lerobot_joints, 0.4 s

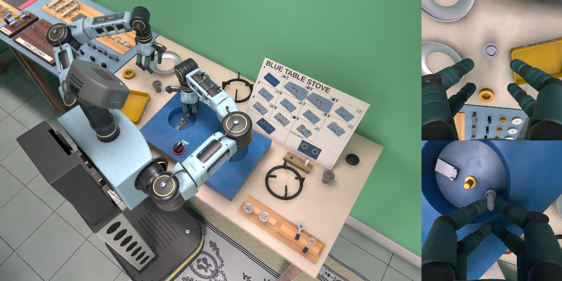R joints 97 8 -91 93 97 -89 44, 403 65 85, 0 0 -100, 76 65 0, 6, tips 19 -12 131, 19 10 131, -19 7 130, -19 -6 130. L joints 123 71 -105 116 -74 101 -117, 402 308 166, -1 0 -100, -95 -31 1, 45, tips 19 31 131, 19 -30 131, -19 -30 131, -19 30 131. Torso joints 582. Base. Camera -67 -586 1120, 34 40 -85, 72 -69 -3
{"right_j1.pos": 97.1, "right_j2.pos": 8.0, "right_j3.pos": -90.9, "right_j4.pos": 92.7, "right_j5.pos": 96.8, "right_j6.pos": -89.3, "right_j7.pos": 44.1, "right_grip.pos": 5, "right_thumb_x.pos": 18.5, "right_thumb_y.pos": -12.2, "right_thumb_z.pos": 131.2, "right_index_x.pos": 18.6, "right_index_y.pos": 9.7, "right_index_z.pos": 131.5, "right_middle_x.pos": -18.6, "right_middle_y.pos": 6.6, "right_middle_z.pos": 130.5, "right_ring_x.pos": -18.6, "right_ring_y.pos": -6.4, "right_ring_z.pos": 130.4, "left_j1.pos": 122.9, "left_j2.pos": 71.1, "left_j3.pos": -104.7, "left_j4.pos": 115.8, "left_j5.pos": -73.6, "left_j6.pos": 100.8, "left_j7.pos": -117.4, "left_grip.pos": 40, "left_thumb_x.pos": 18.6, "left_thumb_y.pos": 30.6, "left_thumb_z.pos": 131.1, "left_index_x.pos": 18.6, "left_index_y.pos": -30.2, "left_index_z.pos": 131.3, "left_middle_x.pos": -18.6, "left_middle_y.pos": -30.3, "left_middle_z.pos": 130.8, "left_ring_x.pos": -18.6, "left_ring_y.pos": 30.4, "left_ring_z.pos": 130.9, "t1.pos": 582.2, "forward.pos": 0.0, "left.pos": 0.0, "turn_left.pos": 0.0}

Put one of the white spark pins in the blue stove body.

{"right_j1.pos": 97.0, "right_j2.pos": 8.4, "right_j3.pos": -91.0, "right_j4.pos": 93.0, "right_j5.pos": 96.7, "right_j6.pos": -89.2, "right_j7.pos": 44.0, "right_grip.pos": 11, "right_thumb_x.pos": 18.5, "right_thumb_y.pos": -16.9, "right_thumb_z.pos": 131.3, "right_index_x.pos": 18.6, "right_index_y.pos": 14.2, "right_index_z.pos": 131.6, "right_middle_x.pos": -18.6, "right_middle_y.pos": 11.8, "right_middle_z.pos": 130.5, "right_ring_x.pos": -18.6, "right_ring_y.pos": -11.0, "right_ring_z.pos": 130.5, "left_j1.pos": 122.9, "left_j2.pos": 71.1, "left_j3.pos": -104.7, "left_j4.pos": 115.8, "left_j5.pos": -73.6, "left_j6.pos": 100.8, "left_j7.pos": -117.4, "left_grip.pos": 41, "left_thumb_x.pos": 18.6, "left_thumb_y.pos": 30.5, "left_thumb_z.pos": 131.2, "left_index_x.pos": 18.6, "left_index_y.pos": -31.1, "left_index_z.pos": 130.8, "left_middle_x.pos": -18.6, "left_middle_y.pos": -30.7, "left_middle_z.pos": 130.9, "left_ring_x.pos": -18.6, "left_ring_y.pos": 29.8, "left_ring_z.pos": 131.1, "t1.pos": 582.2, "forward.pos": 0.0, "left.pos": 0.0, "turn_left.pos": 0.0}
